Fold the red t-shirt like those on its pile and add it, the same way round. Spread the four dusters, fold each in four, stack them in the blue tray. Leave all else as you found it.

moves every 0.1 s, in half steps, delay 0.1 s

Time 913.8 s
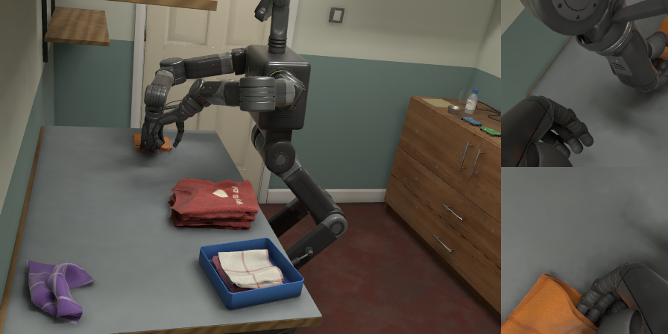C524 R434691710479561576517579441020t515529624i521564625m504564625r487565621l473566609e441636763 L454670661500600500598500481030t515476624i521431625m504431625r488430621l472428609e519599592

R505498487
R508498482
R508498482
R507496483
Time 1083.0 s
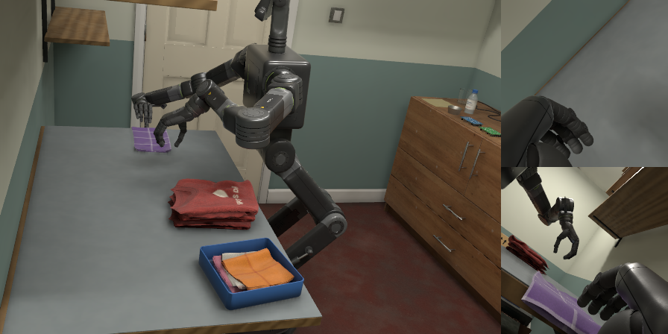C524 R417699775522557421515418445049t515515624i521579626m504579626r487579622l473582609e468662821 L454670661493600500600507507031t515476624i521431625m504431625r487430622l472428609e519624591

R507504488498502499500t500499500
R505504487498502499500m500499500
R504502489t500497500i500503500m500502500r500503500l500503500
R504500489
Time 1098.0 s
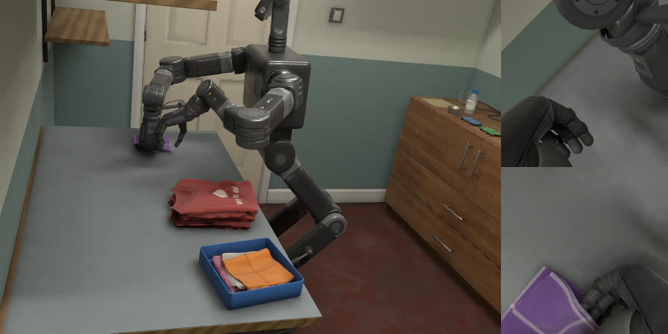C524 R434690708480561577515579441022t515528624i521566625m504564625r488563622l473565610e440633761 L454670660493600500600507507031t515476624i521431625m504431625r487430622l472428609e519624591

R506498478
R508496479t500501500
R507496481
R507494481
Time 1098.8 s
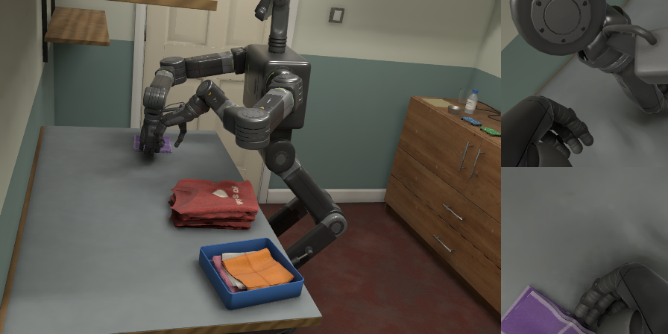C524 R435690701481561577515579441020t515529624i521564625m504564625r488565622l473566610e442633754 L454670660493600500600507507031t515476624i521431625m504431625r487430622l472428609e519624591

hold
R501484503492504498500
R501470505486506496500
R500462507480508495500
R502460508477508496500
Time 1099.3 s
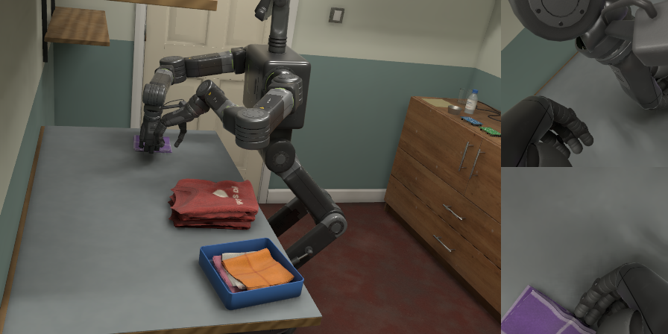C524 R435687701483566573515575435020t515529624i521564625m504564625r488565622l473566610e441632759 L454670660493600500600507507031t515476624i521431625m504431625r487430622l472428609e519624591

R504460509475510495500
R504460509474512494500
R504464514474516496500
R503466518475520499500
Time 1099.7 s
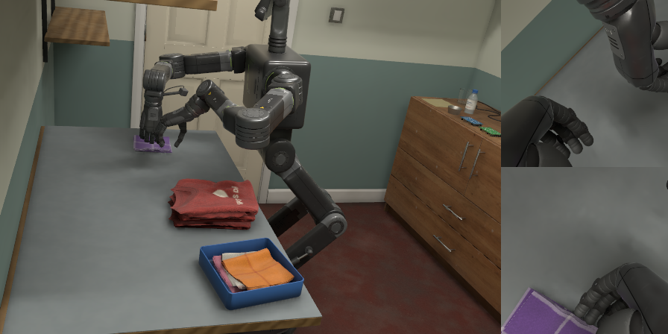C524 R436679702491579561512561422020t515529624i521564625m504564625r488565622l473566610e439631770 L454670660493600500600507507031t515476624i521431625m504431625r487430622l472428609e519624591

R502468529476522502500
R498470538476524502500
R496472551476528502500
R492472560474528501500e511500599 L501498505
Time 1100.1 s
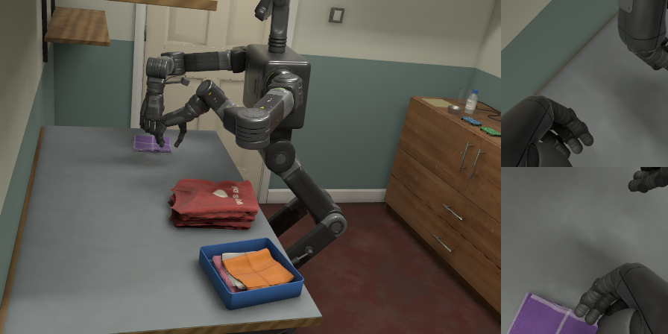C524 R436674707497587549500549413020t515529624i521564625m504564625r488565622l473566610e439632780 L454670660493600500600507507031t515476624i521431625m504431625r487430622l472428609e519624591

R492474569474528501500 L500498519499498502500
R491476574476528502500 L500498535
R491480578475528504500 L499500548501498503500
R488482579475528504500 L498500555501498503500
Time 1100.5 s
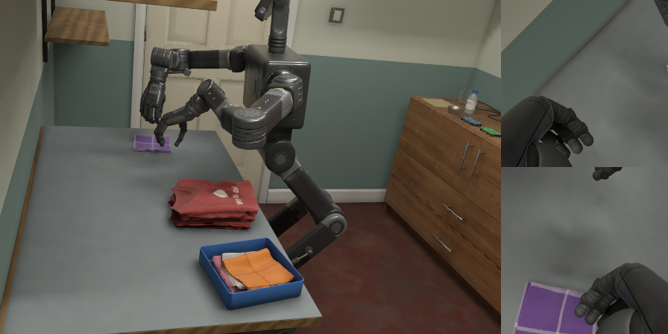C524 R435669721505595530478530407020t515529624i521564625m504564625r488565622l473566610e445633807 L454670665492600500599508508031t515476624i521431625m504431625r487430622l472428609e512626594

R489484582477530503500 L499502560499496502500e426508538
R490486580481530505500 L497502563498496503500
R490488580485528505500 L495504567
R488488579487528506500 L496506570500496504500
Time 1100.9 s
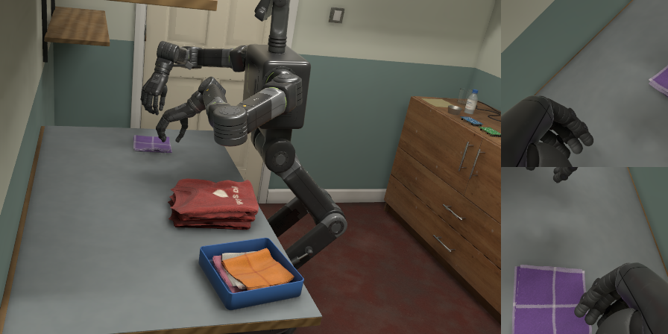C524 R432667736505599513459514410020t515529624i521564625m504564625r488565622l473566610e457632828 L454671677490600499599510510031t515476624i521431625m504431625r487430622l472428609e497628603

R487488581489528507500 L495508571500496504500
R487490581490526508500 L492510572500496504500
R486492582490524508500 L491512574500496504500e434518577
R485492580491524507500 L493514575500496504500e439514580
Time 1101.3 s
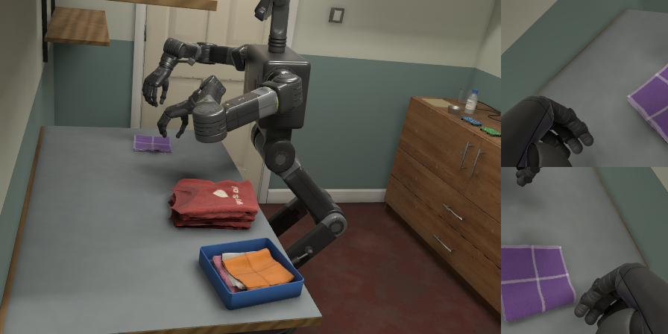C524 R430665752502600505442505419020t515529624i521564625m504564625r488565622l473566610e473628843 L452673691488599499598512513031t515476624i521431625m504431625r487430622l472428609e483633618

R487494576492522505500 L491514574500496504500
R489494570492520505500 L490518571500496504500
R487496565492520505500 L488522567
R488496556492516505500 L488524563500498504500
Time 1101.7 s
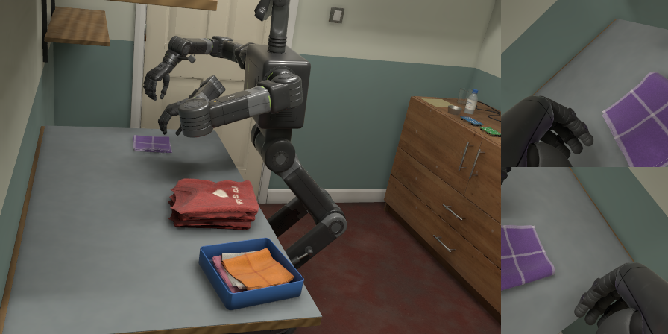C524 R427664768498600499430498429020t515529624i521564625m504564625r488565622l473566610e488620852 L450677707485599498598515515031t515476624i521431625m504431625r487430622l472428609e474637634

R494498534496510502500 L490524557500496504500
L491526550e482516562
L492532544501498503500e488514548
L492534537501500503500
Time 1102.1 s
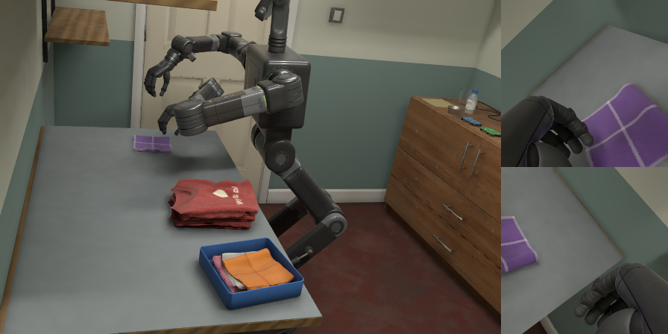C524 R426664774497600496426495433020t515529624i521564625m504564625r488565622l473566610e492618854 L447682718483598497597517517031t515476624i521431625m504431625r487430622l472428609e471641646

L493534531
L493530524501500503500
L496518514
L500506504
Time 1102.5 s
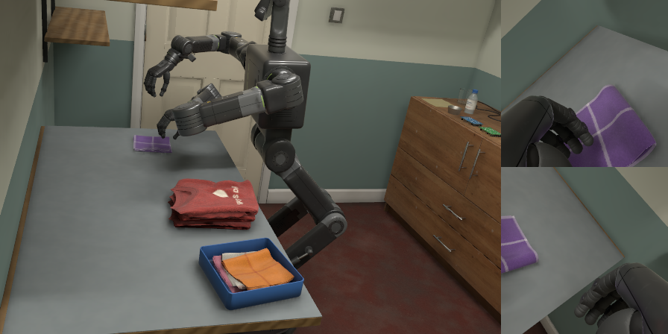C524 R425664774497600496426495433020t515529624i521564625m504564625r488565622l473566610e492618854 L446689725482598497597519517031t515476624i521431625m504431625r487430622l472428609e471645652

hold
hold
L501498498
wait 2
R500498496 L499498497
hold
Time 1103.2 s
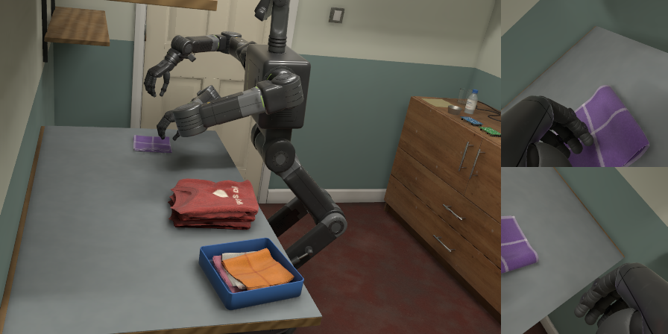C524 R425664774497600496426495433020t515529624i521564625m504564625r488565622l473566610e492618854 L446689725481598497597519517031t515476624i521431625m504431625r487430622l472428609e471645652

hold
hold
hold
L501502498
L503506499
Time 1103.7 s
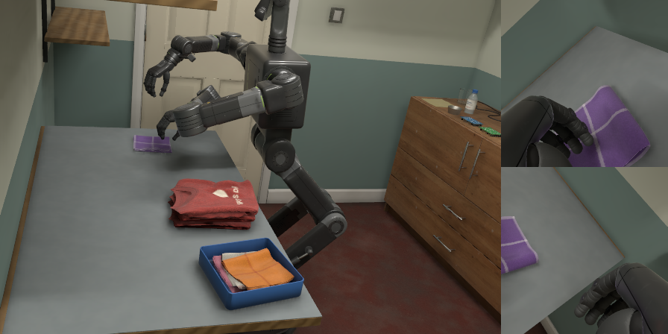C524 R425664773497600496426495433020t515529624i521564625m504564625r488565622l473566610e491618854 L446690725481598497597519517031t515476624i521431625m504431625r487430622l472428609e471645651

L503510499
L503510499
L503510499499500502500
L501510498
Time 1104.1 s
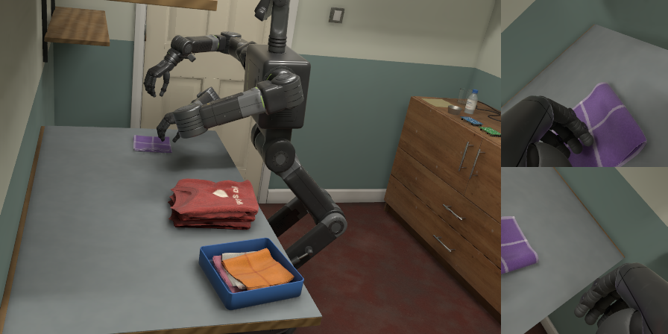C524 R425664773497600496426495433020t515529624i521564625m504564625r488565622l473566610e491618854 L446692725481598497597519517031t515476624i521431625m504431625r487430622l472428609e471646652

L501510498
L501510498
L503508499
L503504499
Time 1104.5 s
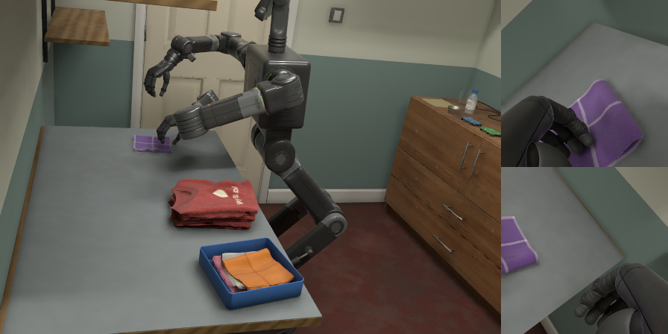C524 R425664774497600496426495433020t515529624i521564625m504564625r488565622l473566610e491618854 L446694725481598496596520517031t515476624i521431625m504431625r487430622l472428609e472647652

L501500498500502500500
hold
L501498498
hold
L501500498
L501502498
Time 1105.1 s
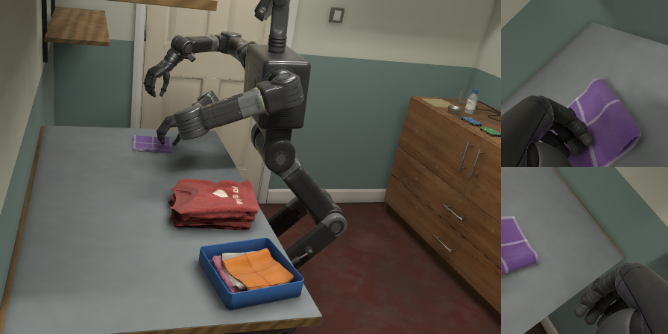C524 R425664773497600496426495433020t515529624i521564625m504564625r488565622l473566610e491618854 L446694725481598497597520517031t515476624i521431625m504431625r487430622l472428609e472647652

L499504497
L499504497
hold
hold
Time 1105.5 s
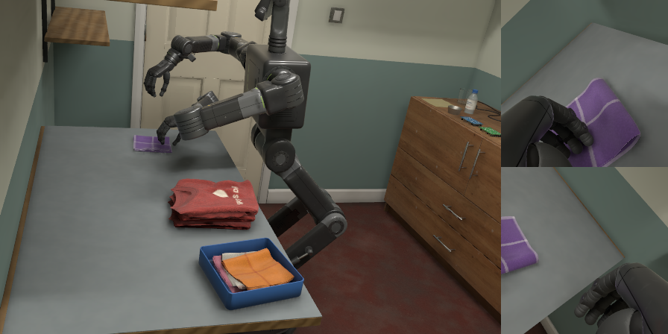C524 R425664774497600496426495433020t515529624i521564625m504564625r488565622l473566610e491618854 L446695725481598497597520516031t515476624i521431625m504431625r487430622l472428609e472648652

Lt500500501
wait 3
Lt501499500m500501500r500501500l500501500
Lt501497499m500501500
L498504496t501492499i500502500r500503500l500502500
L495504497t501485497i499506499m500503499l500502500
L495502497t502480495i499509498m500504499r500503500l500503500
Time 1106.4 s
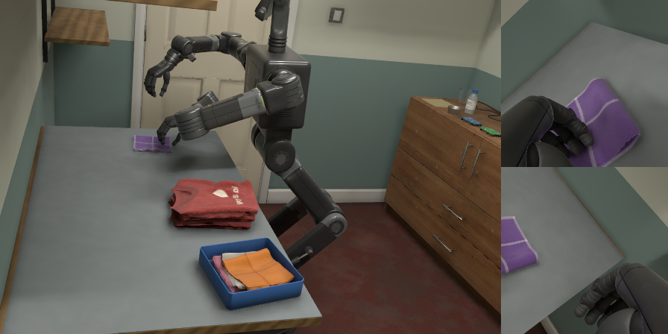C524 R426664774497600496426495433020t515529624i521564625m504564625r488565622l473566610e491618854 L446695725481598497597519517022t515469624i521433625m504432625r487432622l472430609e472648652

L497498498t502483495i500510498m500506499
L497498498t501488496i500508498m500505499r500505500l500505500
L497500498t498513504i500496502m500500501r500502500l500502500
L498502496t498511504i500495502r500505500l500505500
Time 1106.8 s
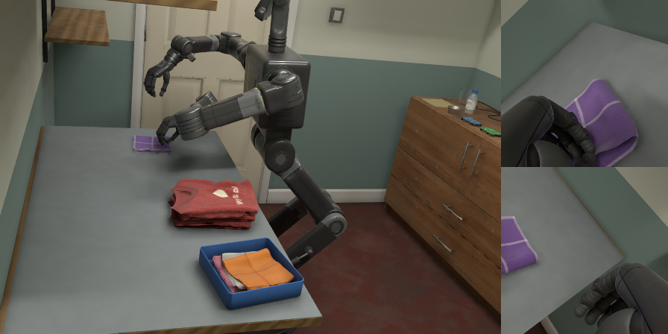C524 R425664774497600496426495433020t515529624i521564625m504564625r488565622l473566610e491618854 L445695725481598497597520517001t516455620i521441623m504438624r487436622l472434609e472648651

L498502496499500502500t500501501i500501500m500501500r500504500l500504500
L495502497t502485495i500508498m500504499
hold
Lt500492497m500503499r500502500l500502500
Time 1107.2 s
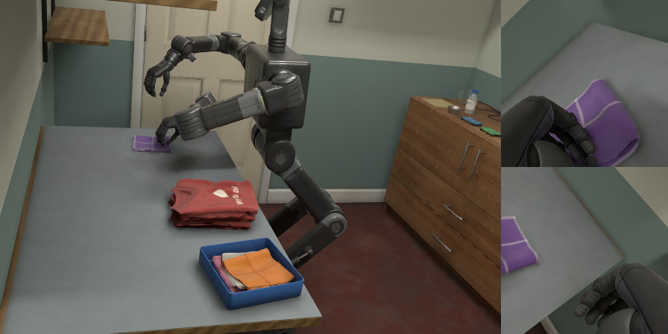C524 R425664774497600496426495433020t515529624i521564625m504564625r488565622l473566610e491618854 L444696725480598496597520516000t517455620i521443623m504439624r487440622l472438609e472648651

L501500498t500500501i500502500m500501500r500503500l500502500
Lt499504502i500500501l500502500
Lt500506503i500499501m500499501l500502500
Lt499514504i500495502m500498502r500495500l500496500
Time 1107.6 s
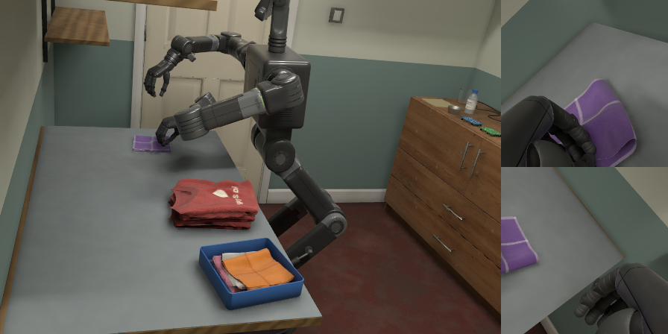C524 R425664773497600496426495433020t515529624i521564625m504564625r488565622l473566610e491618854 L444696725480598496596520516000t516456621i521443624m504440624r487443622l472440609e472648651

L503494499t499514503i500492501m500496501r500493500l500494500
L510484499501502494500t499515503i500492501
L514474499502506492500t499514502i500496500l501497500
L507472500501514494500t500509501i500498500m500497500r500497500l501497500
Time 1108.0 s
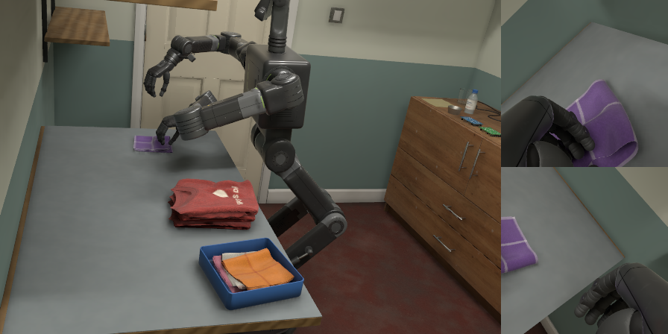C524 R425664774497600496426495433020t515529624i521564625m504564625r488565622l473566610e491618854 L445693725483598497597517515020t515471625i521435626m504437625r487436622l472435609e472647650

L502476501500522496500t500503500i500499500m500497500r500497500l500496500
L496478500500526496500i500498500m500497500r500497500l500496500
L493480500501530494500t500501500i500497500m500497500r500496500l500496500
L489480503500532493500i500497500m500497500l500497500e498468471
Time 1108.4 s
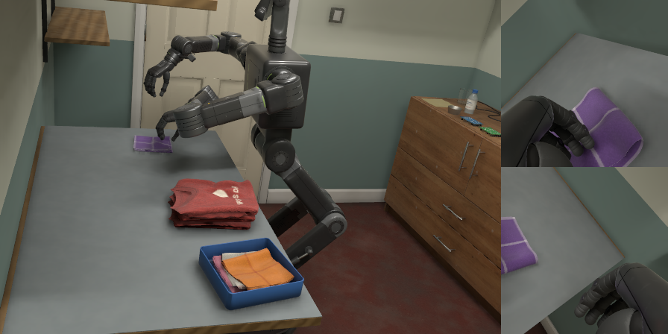C524 R425664773497600496426495433020t515529624i521564625m504564625r488565622l473566610e491618854 L445689725486599500599514498026t515474625i521433625m504433625r487432622l473430609e472642645

L491484504499532495500t500502500i500497500m500497500r500497500l500497500e499468474
L488486505500534496500t500503500i500497500m500497500r500497500l500497500e501470475
L487488506501536494500
L485492505500536493500
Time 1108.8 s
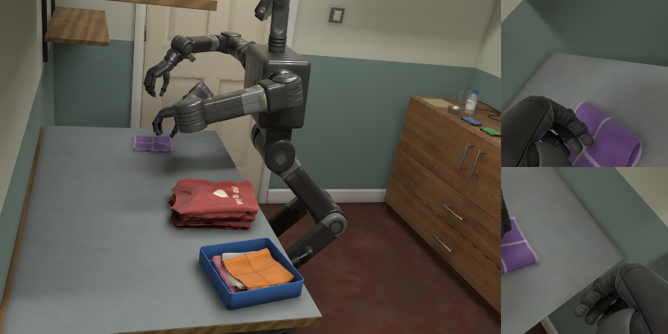C524 R425664774497600496426495433020t515529624i521564625m504564625r488565622l473566610e491618854 L442687727491600502596509474033t515477625i521429625m504429625r487429622l473427609e472636639

L485494505500536493500
L485496505499536495500
L485496505498538496500
L485498505498538496500
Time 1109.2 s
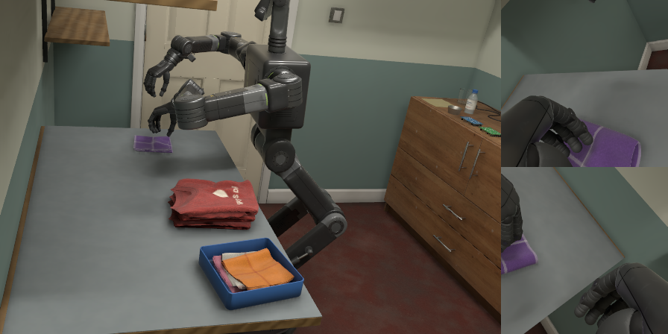C524 R425664773497600496426495433020t515529624i521564625m504564625r488565622l473566610e491618854 L439686728495600502586505450034t515477625i521429625m504429625r487428622l473426609e472632636

L483498506498538496500e496472495
L483498506498536496500e495470501
L483498506498536496500
L484500507498536496500
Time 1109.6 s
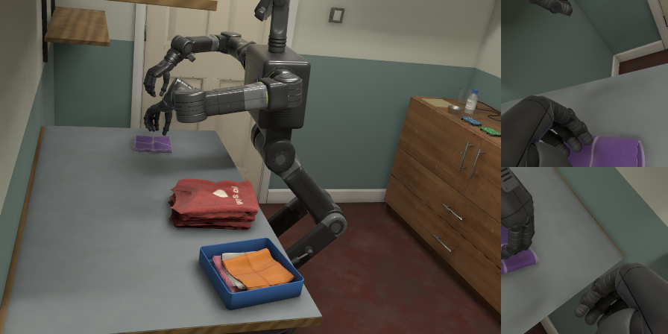C524 R425664774497600496426495433020t515529624i521564625m504564625r488565622l473566610e492618854 L436686730499600500570501429034t515477625i521429625m504429625r487428622l473426609e471627635

L484500507497536498500
L484498507497536498500
L486498508498534496500
L486498508499530497500
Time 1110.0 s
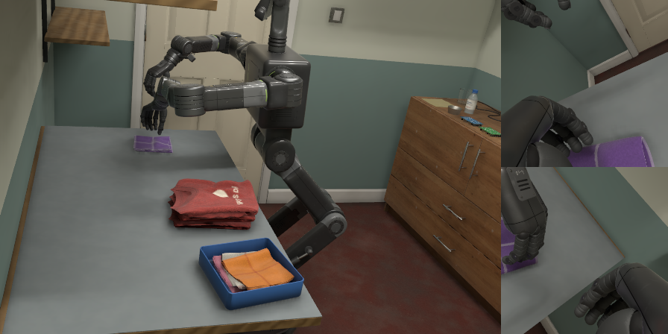C524 R425664774497600496426495433020t515529624i521564625m504564625r488565622l473566610e491618854 L432686731501600498550498414034t515477625i521429625m504429625r487428622l473426609e470624638

L488500509498528499500
L490504508498528499500
L490510508497526498500
L491516507497524498500
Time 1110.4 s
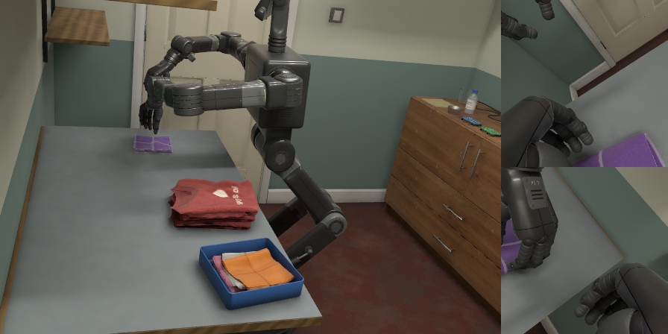C524 R425664773497600496426495433020t515529624i521564625m504564625r488565622l473566610e491618854 L430688733502600496533496406034t515477625i521429625m504429625r487428622l473426609e468626643

L494516506497518501500
L498510503499510502500
hold
hold
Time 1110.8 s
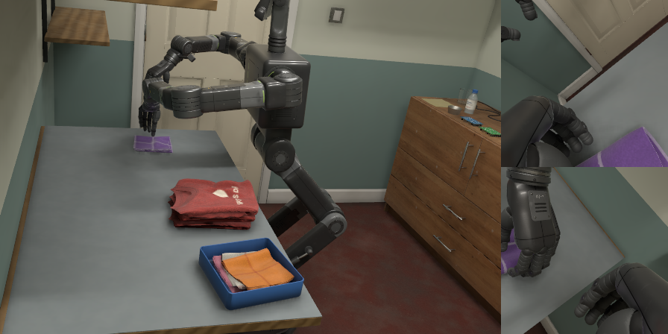C524 R425664773497600496426495433020t515529624i521564625m504564625r488565622l473566610e491618854 L429690735501600495525494403034t515477625i521429625m504429625r487428622l473426609e468628645

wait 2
L501498498
L501502498503502499500
L502508497504502500500
L502510497506502501500
L502510497e502506497
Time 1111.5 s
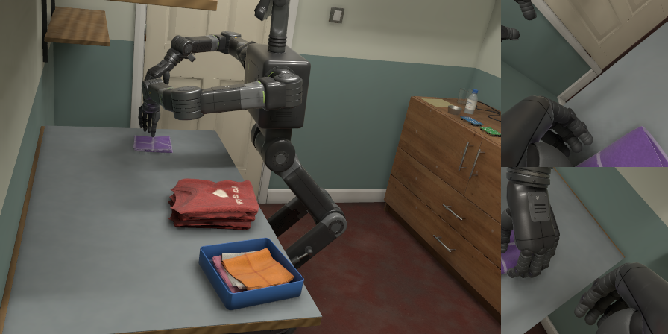C524 R425664773497600496426495433020t515529624i521564625m504564625r488565622l473566610e491618854 L429691734501600497524496403034t515477625i521429625m504429625r487428622l473426609e469630644

L504512498503502502500e501506498
L501510498505502503500e502508497
L503510499
L501508498504500500500
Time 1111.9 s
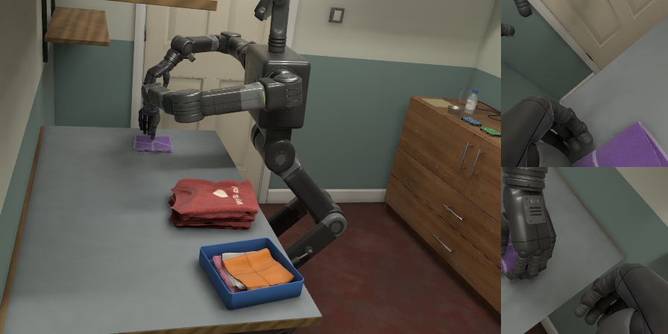C524 R425664774497600496426495433020t515529624i521564625m504564625r488565622l473566610e491618854 L428694734500600500523500403034t515477625i521429625m504429625r487428622l473426609e469632643

hold
hold
hold
L503500499
L503502499
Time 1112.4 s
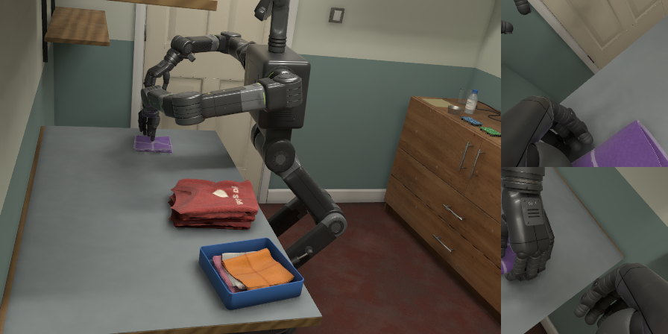C524 R425664773497600496426495433020t515529624i521564625m504564625r488565622l473566610e491618854 L428695734500600501523501403034t515477625i521429625m504429625r487428622l473426609e469633643

L503504499
L502506497
hold
hold
Lt501501500
L503506499
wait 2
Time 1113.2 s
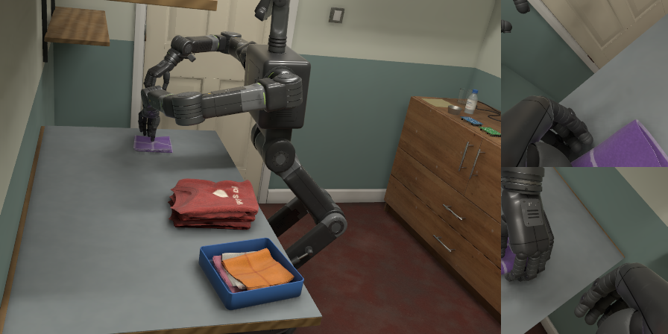C524 R425664773497600496426495433020t515529624i521564625m504564625r488565622l473566610e491618854 L429695734500600501523501403034t515478624i521429625m504429625r487428622l473426609e469633643

Lt501500500
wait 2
L502504497t501498500i500501500r500504500l500504500
L503504495t501493499i500504499m500501500r500506500l500506500
Lt501500500i500501500m500499500r500503500l500503500
L503504495t501493499i500504499m500502500r500504500l500503500
L503504495502502501500t500500501i500501500r501500500l500499500
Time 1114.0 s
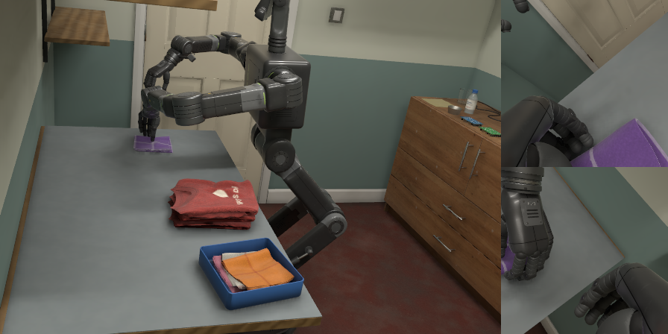C524 R425664773497600496426495433020t515529624i521564625m504564625r488565622l473566610e491618854 L429695734500600501523501403031t515476624i521431625m504429625r487433622l473431609e470633643

L504504493t500498500m500501500r500502500l500502500
L503504495503500499500t501491498i500504499m500502499r500502500l500502500
L503504495t500498500i500502500m500504500r500501500l500501500
L503504495502500501500t501496499i500501500m500501500r500501500l500502500
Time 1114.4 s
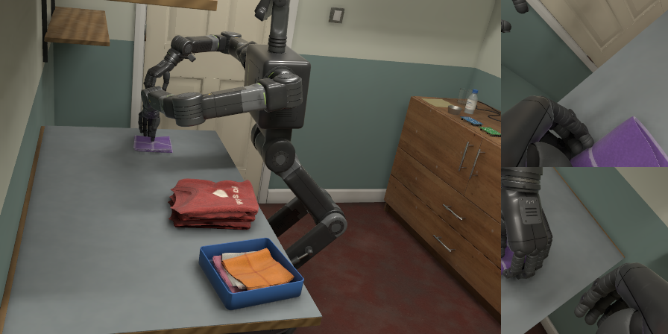C524 R425664773497600496426495433020t515529624i521564625m504564625r488565622l473566610e491618854 L429695733500600501522501403026t515473624i521433625m504431625r487435622l472432610e470633642

L503504495t500504501i500498501m500500501l500501500
L503504495502500501500i500502501m500504501r500502500l500502500
L503502495503500499500
Lt500501501i500501500m500501500r500502500l500502500
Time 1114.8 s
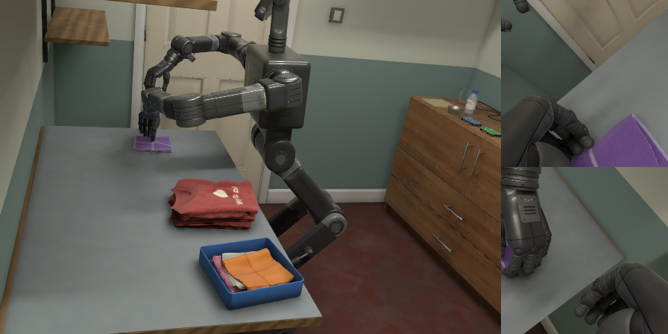C524 R425664774497600496426495433020t515529624i521564625m504564625r488565622l473566610e492618854 L429695733499600502522502403022t515472623i521435626m504434626r487436622l472434610e470634641

L503504495t501490498i500505498m500503498r500504500l500504500
L503504495t502480494i500510496m500505497
Lt503477492i500512496m500507497
hold
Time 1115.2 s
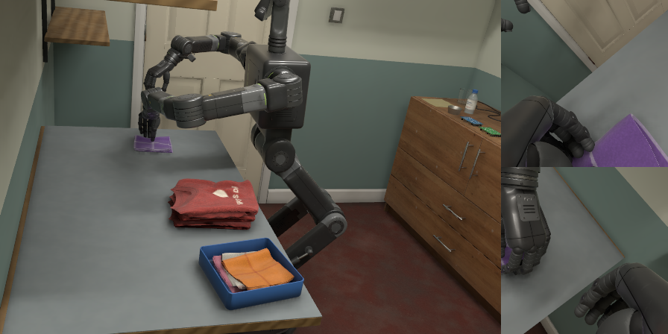C524 R425664773497600496426495433020t515529624i521564625m504564625r488565622l473566610e491618854 L429696732500600503522503403006t515460621i521441624m504438624r487440622l472438610e471634641

Lt502491497r500501500l500501500
Lt501496499m500503500r500502500l500502500
Lt499516507i500493503m500496503r500496500l500497500
Lt499516506i500492503r500496500
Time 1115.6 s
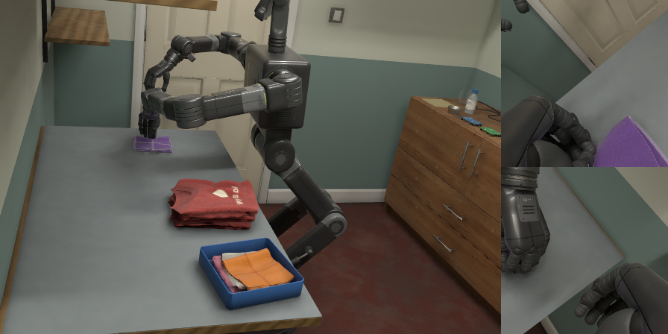C524 R425664774497600496426495433020t515529624i521564625m504564625r488565622l473566610e491618854 L429696732500600503522503403000t516452618i521444623m504441623r487441622l472439610e471634640

Lt499515505i500492503m501495503
Lt499511503m500496502
Lt499511503i500501500m500496502
Lt500511502
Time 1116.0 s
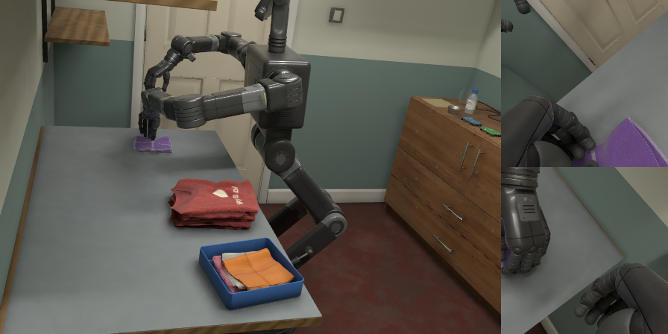C524 R425664773497600496426495433020t515529624i521564625m504564625r488565622l473566610e491618854 L429695732500600503522503403010t515462623i521435626m504439625r487437622l472436610e471634640

Lt500512502i500502499m500497501
Lt500512502
Lt500511502
hold
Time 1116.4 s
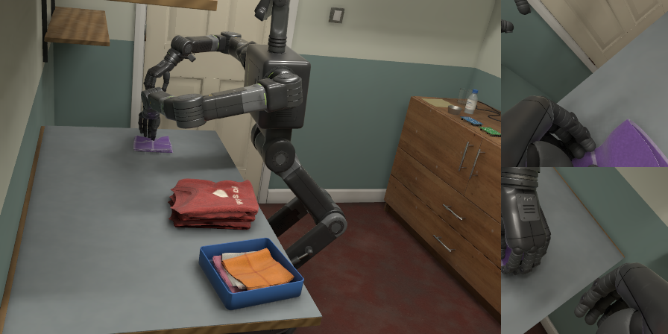C524 R425664774497600496426495433020t515529624i521564625m504564625r488565622l473566610e491618854 L429695733500600503522503403016t515467624i521438625m504436626r487437622l472436610e471634641

Lt500511502m500499500
L501498498500500500500t500514502i500498500m500497499r500497500l500497500
L500496496t500514502
L500494496502500501500t500515501i500495500m500494499r500495500l500495500
L501492498t500511501m500497500
L501490503t500508500i500495500m500497500r500496500l500496500
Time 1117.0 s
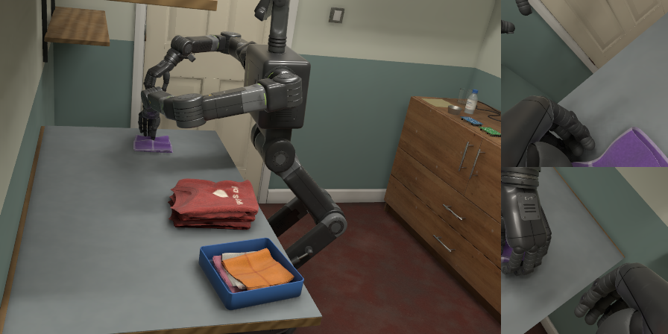C524 R425664773497600496426495433020t515529624i521564625m504564625r488565622l473566610e491618854 L429695732499600504522504403033t515481625i521434625m504431625r487433622l472432610e471634640

L500490504502500501500t500505499i500496500m500498500r500496500l500496500
L500492504t500499499i500495500m500497500r500495500l500495500
L501494503502500501500t500495499
Lt500494500m500498500
